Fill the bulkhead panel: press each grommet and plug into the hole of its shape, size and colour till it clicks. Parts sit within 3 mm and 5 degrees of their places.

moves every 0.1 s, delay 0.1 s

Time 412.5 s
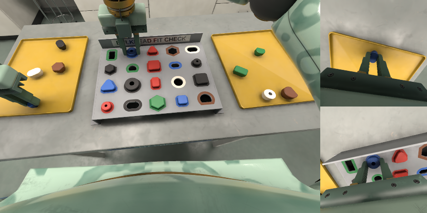C565 R478578335500600500599500511032e546523311 L405585292500600500401500489019e362534234 E498566

hold
R501496499500500499511
hold
hold
hold
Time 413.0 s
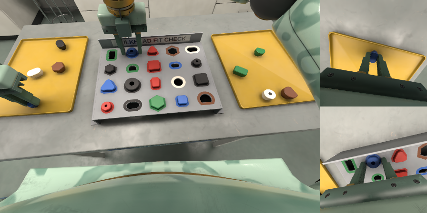C565 R478578335500600501599500511043e546523311 L405585293500600500401500489019e362534234 E498566

R500496500 L501495500
R500488500 L502484500
R508483498500498500500 L506472501500497500500
R521483496500496500500 L514462504500493500500
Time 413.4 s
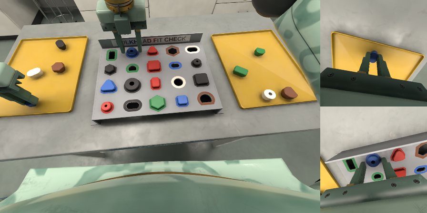C565 R479575335500600500599500511043e546521310 L406582292500600500401500489019e363533234 E498566

R532487496500493500500 L525464507500489500500
R537493495500490500500 L535475510500485501500
R538497494500489500497 L542486511499482501500
R538499494499489500500 L546494512499482500500
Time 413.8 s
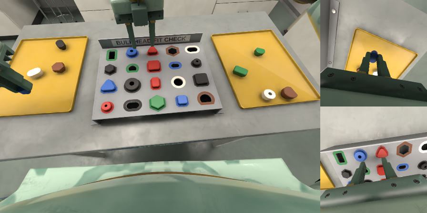C565 R491570333500600501598500521043e559517311 L416568296500600500404500472019e365535249 E498566

R539500494499489500500 L548498513500482500500e521490548
R539500494500489499500 L548500512501481500500e523489544
R539499494500489499500 L548500512501481499500
R538499494500489500500 L547500512501482499500
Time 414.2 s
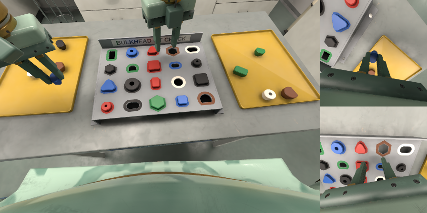C565 R508569330500600500593500538040e577516309 L436567301499600500415499447019e374532271 E498566

R538500494500489500500 L547499513501481500500
R539500494500489499500 L548499513500481500500
R538499494500490499500 L548500513500482499500
R537499494500490500500 L547500513501482499500
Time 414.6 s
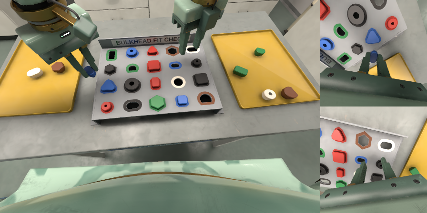C565 R525569328500600500585500553040e593515304 L457566307499600499434499425019e390527288 E498566

R538500494500489500500 L547500512501481499500
R539500494500489499500 L548499512501481499500e543495522
R538499494500489499500 L548499513501482499500e542494518
R537499494500489499500 L547500514501482499500e543491514
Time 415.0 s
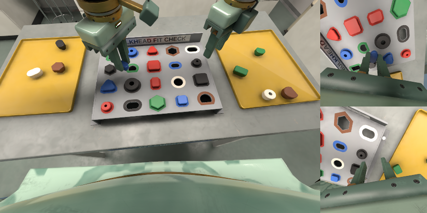C565 R542569325500600501575500566040e607515295 L478566312499600499457499410019e408522300 E498566

R537500494500489499500 L547500513501482499500e543493511
R538502494500489500500 L547500513501481499500e545497509
R537507495500490500500 L546503513501481499500e544502507
R533515495500490499500 L542507511501482499500e540505504
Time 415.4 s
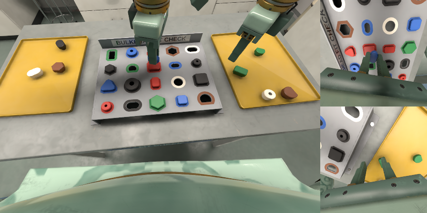C565 R559570323500600501562500578040e620517284 L499567318499600499484499401019e429519305 E498566

R523519497500490499500 L531511509501484499500
R511517498500492499500 L517512505501487499500
R504512499500496499500 L506509502500492498500
R500505499 L501504501500497499500
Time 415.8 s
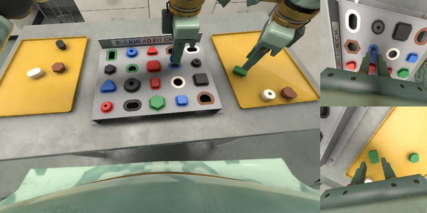C565 R569578321500600500550500586040e625521277 L513571322499600500508500400019e443521306 E498566

R499500499500500500500
R500499499
hold
hold
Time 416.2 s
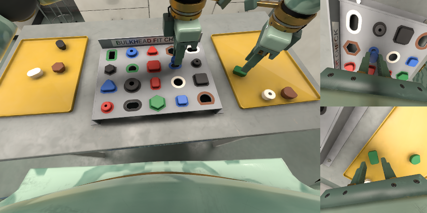C565 R569579321500600500549500587040e626521277 L514572322499600500511500401020e443521307 E498566

hold
R499500500 L499500499
L498500499
R499499499
hold
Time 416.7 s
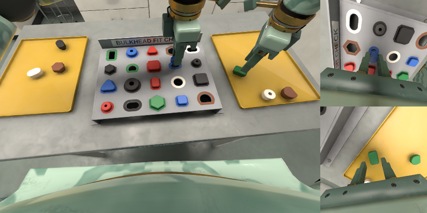C565 R569579321500600500549500587040e626521277 L513572322500600500511500401021e442521307 E498566

hold
R500504500 L501502500500501500500
R500509500 L501504500500502500500
R500513500 L500506499500502500500
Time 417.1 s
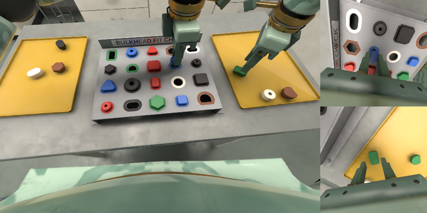C565 R569580321500600500549500587040e626522277 L513573322500600500510500401021e443522307 E498566

R500514500 L500507499
R500511500 L500509500
R500508500 L500511500
L499511499
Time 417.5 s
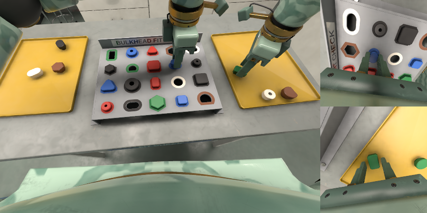C565 R569585322500600500549500587040e626524278 L513576322500600500509500400021e443524307 E498566

R500501500500501500460 L499512499
L499509499
R499501500 L500504499499500500500
L500500499
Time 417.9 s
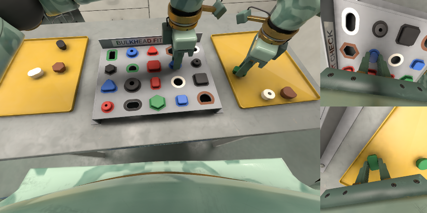C565 R569587322500600500550500586024e626525279 L513577323500600501509501400021e442525307 E498566

L500497499
R500501500 L500496499
hold
hold
L500496499500500500510
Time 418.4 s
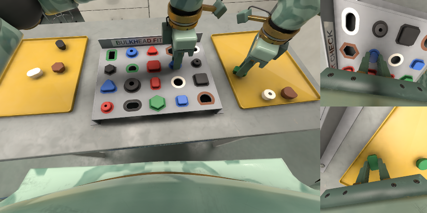C565 R569586321500600500550500586023e626524278 L513577322500600500509500400021e442525307 E498566

hold
hold
hold
R499495500 L500496500
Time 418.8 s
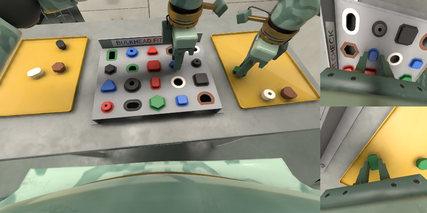C565 R569587322500600500550500586023e626525278 L513576322500600500509500400031e442524307 E498566

R499484500 L500488500
R494472500500501500500 L493480502500502500500
R486463500500504500500 L481476505500505500500
R475464502500507500500 L469480508499507500500
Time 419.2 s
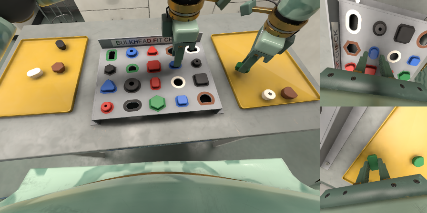C565 R568580322500600500551500586023e625522278 L512571323500600500507500400031e441521307 E498566

R464474503499509500500 L459488511499510500500
R458486504499510501500 L455495513500512500510
R454495505500510501500 L453499513500511500500
R453499504500511501500 L453500513500511501500e463512493
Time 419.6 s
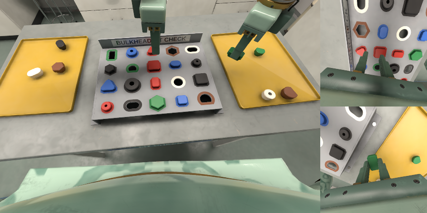C565 R554568323500600500562500579023e616516288 L496565327501600500493500400031e427520305 E498566

R453500504500511501500 L453500513500512501500e466513492
R453500504501511501500 L453500513500512500500
R453500504500511500500 L453500513500511500500
R453499504500511500500 L453499513500511501500
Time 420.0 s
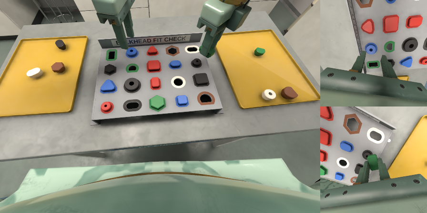C565 R530568326500600500576500565023e595515302 L472565334501600500473500404041e407526299 E498566

R453499504500511501500 L453499513500512501500
R454499504500510501500 L454500513500512501500
R454500504500510501500 L454500513500511500500
R454500505501511500500 L454499513500511500500e482511488
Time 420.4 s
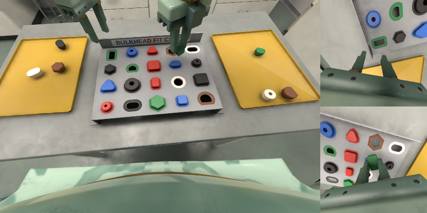C565 R512568327500600499584500554023e581515308 L453565340500600500458500409041e399529295 E498566

R454500505501511500500 L454499513500512501500e485511489
R454500505500511501500 L453500513500512501500
R454500505500511501500 L454500513500511500500
R454499505501510500500 L454501513500511500500e489502491
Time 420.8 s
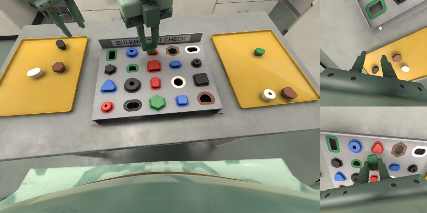C565 R491568330500600499592500538023e560516311 L432565346500600499442500418041e392533290 E498566

R454500505501510500500 L454503513501512501500
R456503505501511501500 L459511512501512501500
R460507505501511501500 L468522509500511500500
R469510504501510500500 L479526506500510500500
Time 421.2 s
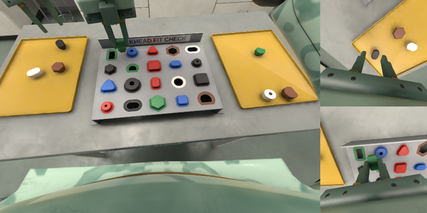C565 R470569332500600500597500523023e538517307 L412568351500600499429500430041e388536287 E498566

R483512502501507500500 L491522503501508501500
R495509501500504501500 L499513501501505501500
R500503501 L502504500
hold
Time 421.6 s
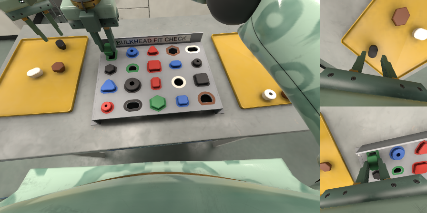C565 R461573333500600500599500511024e527521304 L406577353500600500421500439041e388543286 E498566

R500500499
hold
hold
hold
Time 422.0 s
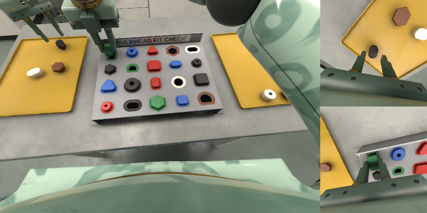C565 R461574333500600500599500511025e527521304 L406577353500600500421500439041e388543286 E498566

hold
L501499499
hold
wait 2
R500501500 L500504500
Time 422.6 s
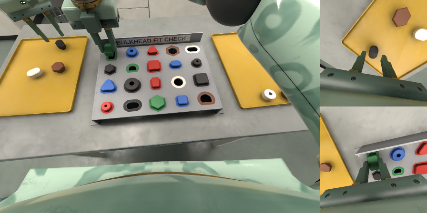C565 R461574333500600500599500511026e527521304 L407577353500600500421500439041e388543286 E498566

R500503500500501500500 L500509500
R500506500 L500512500
R500507499 L500513500
R501508499 L500512499
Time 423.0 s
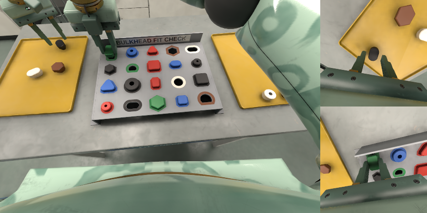C565 R461576333500600500599500510026e527522304 L407582353500600500421499439041e388545286 E498566

R501510499 L500508499
R500512499 L500504500
R500512499 L500501500500500500460
R500509500
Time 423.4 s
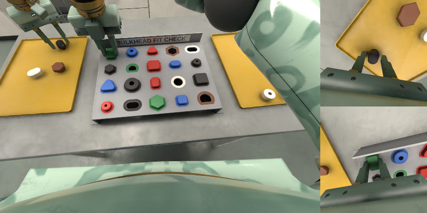C565 R461578334499600501599501510026e527524305 L406585354500600500421500439041e388548286 E498566

R500504499
R500500499
R500497499
R500496499 L500501500
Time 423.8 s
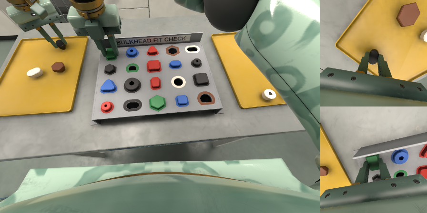C565 R461578333500600501599500510026e527523304 L407585353500600500421500439023e388548286 E498566

hold
hold
R500496499500500500510
hold
hold
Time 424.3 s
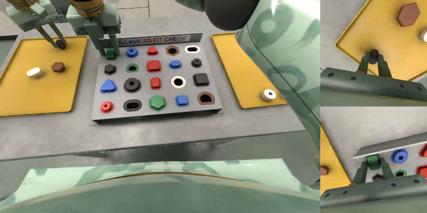C565 R461577333500600501599500510036e527523304 L406585353500600500421500439023e388548286 E498566

hold
R500496500 L500495499
R500488499 L501484499
R509483497 L504473497501498500500
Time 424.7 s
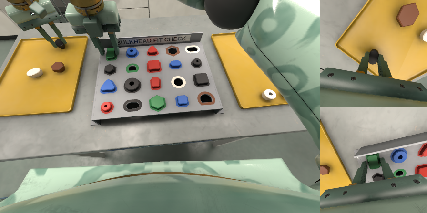C565 R461576333500600500599500510036e527522304 L407583353500600500421499439023e388547285 E498566

R524482492 L508466492500495500500
R537486489 L514467487500493500500
R544493488 L521473482500491500500
R548497486499499500512 L526482478500490499500
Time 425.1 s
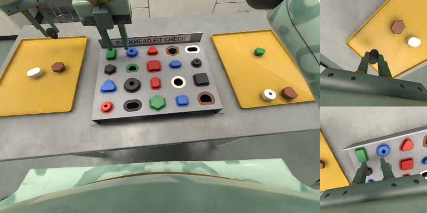C565 R473569330500600501599500510036e539517308 L411570349499600501426500433023e386539285 E498566

R549499485 L529491474499489499500
R550500485e551502503 L530497472499489499500
R550500486e549505500 L531500472499489500500
R550500486 L531500473499489500500
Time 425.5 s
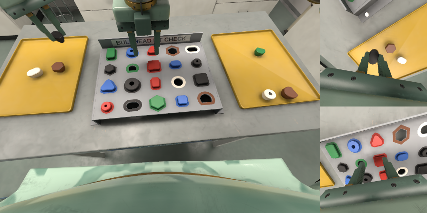C565 R494569324499600500599501511048e563517311 L424566338500600501438500422023e383533282 E498566

R550500486 L531500473499489499500
R549500485 L531499473500489499500
R549500485 L531499472500489500500
R549500486500500499500 L531500473499489500500
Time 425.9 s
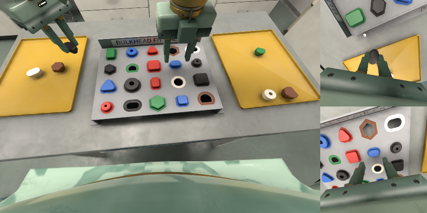C565 R516569317499600500599501511048e585518308 L437566327500600501452501412023e383530282 E498566

R549500486 L531500473499489499500
R550500486 L531499473500489499500
R550500485 L531499473500489500500
R550500485 L531500473500489500500
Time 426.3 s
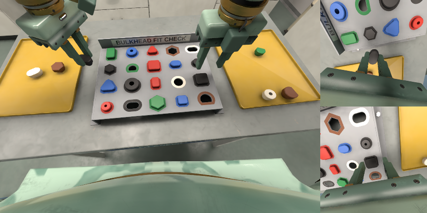C565 R537569311499600500599501511048e605519298 L451566315500600501468501405023e385525284 E498566

R549500486 L530499473500489500500e515492512
R549500486 L530499473499489500500e517490513
R550499486500500499500 L530499473499490499500e520488513
R550500485 L531500473500490499500
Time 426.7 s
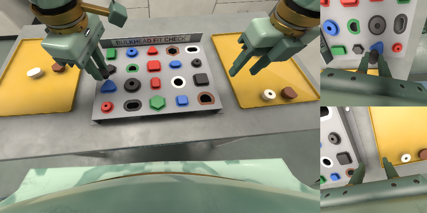C565 R559569305499600500599501511048e623521280 L464566303499600500485500401023e392521290 E498566

R549502485 L530500474500489500500
R546508487 L529502474500489500500
R541516488 L529507474500489500500
R528520492 L523510480499490499500
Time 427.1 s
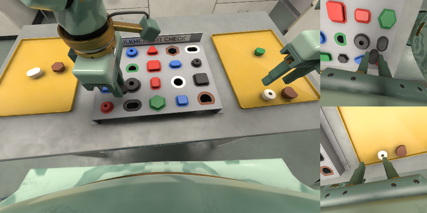C565 R579572299499600500599501511048e635527259 L478567291499600501501501400023e404514296 E498566

R514519496 L513512489499493499500
R504512499 L504509496500496499500
R501505499 L501504498
R500501499500501499500
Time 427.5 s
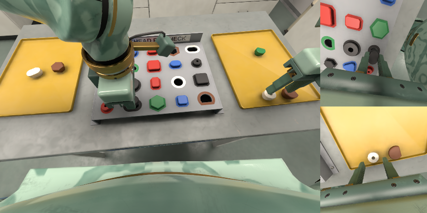C565 R585578298499600500599501511048e638531250 L483572287500600500511500401024e411513299 E498566

hold
hold
hold
R500504500 L500502500
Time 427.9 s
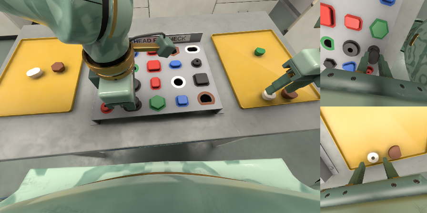C565 R585579298500600500599500510048e638531250 L483572287500600500511500401025e411514299 E498566

R499509501 L499504500500499500500
R499512502 L499506500
R499514501 L500508500
R500512500 L500510499
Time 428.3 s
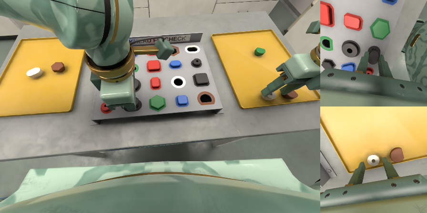C565 R584583298500600500599500510048e638531250 L483574287500600500511500401026e411515299 E498566

R500508499 L500511499
R500503499 L500511499
R500501500501500500460 L500511499
R500501501500500500460 L500508499e501510502
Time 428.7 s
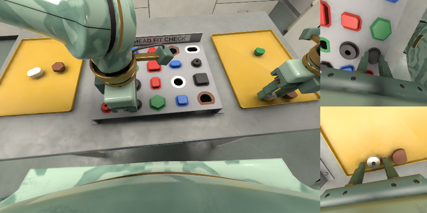C565 R584586298500600500599500510047e638532251 L483577288500600501511501401026e412517300 E498566

R500501500500500500467 L500503499
L500499499
L500497499
L500496499
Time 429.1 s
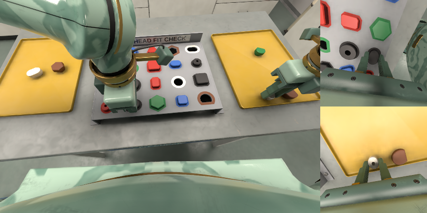C565 R584586298500600500599500510026e638532250 L483577287500600501511501401026e412518300 E498566

hold
hold
L500496499499500500510
hold
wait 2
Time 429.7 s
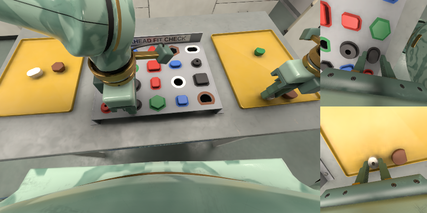C565 R584586298500600500599500510026e638532250 L483576287500600500511500401036e411517300 E498566

R500495500 L500496500
R499484500 L500488500
R494473500 L492483504500498500500
R488465500 L479483511500494500500
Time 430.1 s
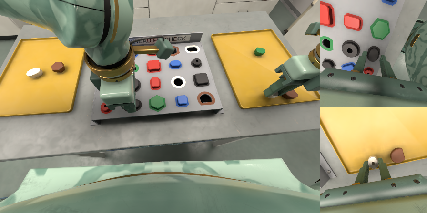C565 R584582298500600501599500510026e638532250 L482572287500600500512500401036e411515299 E498566

R479466501 L468487518500490500500
R470474503e489481532 L462493521500487501500
R463484504e484481538 L460498522500486501514
R459493504e480485541 L459500522500485500500
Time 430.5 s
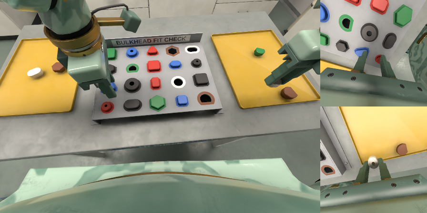C565 R573569300501600501599499510026e635526260 L468568296500600500528500404036e398513291 E498566

R458499504499500501500e478490540 L459501522500485500500
R457499504 L460500523500485501500
R457499503 L460499522500484501500
R458500503 L460500522500485501500
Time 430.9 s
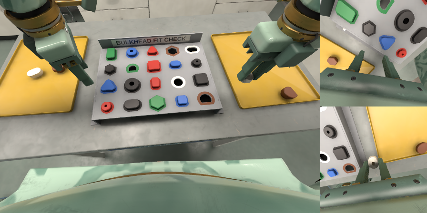C565 R555568302501600500599499510026e624520279 L450568306500600499549499413050e383517280 E498566

R457500504 L459500523501485501500
R457501504 L459500523501485501500
R457500504 L460501522500485500500
R457500504 L460501522500485500500
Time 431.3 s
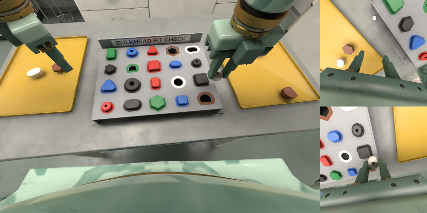C565 R536568304501600500599499510026e609518295 L431568316500600499569499427050e376520271 E498566

R459503504 L463507521501485501500
R460508504 L466515519501485501500
R469511503500500501500 L476519514500487501500
R483512501 L488518507500489501500
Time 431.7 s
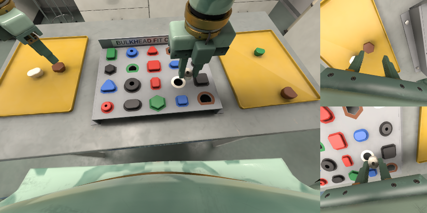C565 R518571305501600500599499510026e591519305 L415573325501600499583499445050e373523267 E498566

R494509501 L497512502501493501500
R499504500
L501501499
hold
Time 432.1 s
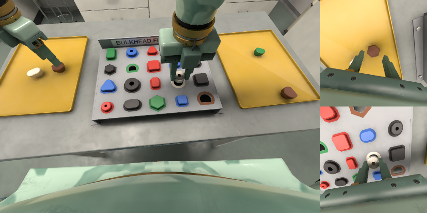C565 R515574306500600500599500510029e587521308 L413578326500600500588500452050e372525267 E498566

hold
hold
hold
R501499499
hold
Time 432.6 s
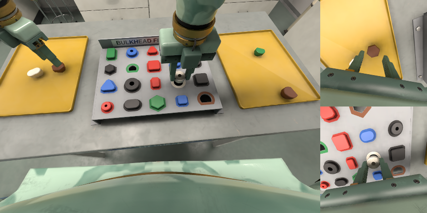C565 R515574306500600500599500510032e587521307 L414578326500600500588500452050e372525267 E498566

hold
hold
R500502500 L500504500
R500504500 L500509501
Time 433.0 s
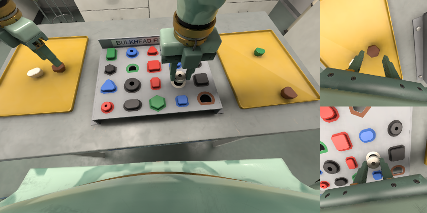C565 R515574306500600500599500510033e587521307 L414578326500600500588500452050e372525267 E498566

R500506499 L500512501500501500500
R500508499 L500513500
R500510499 L500511499
R500511500 L500507499
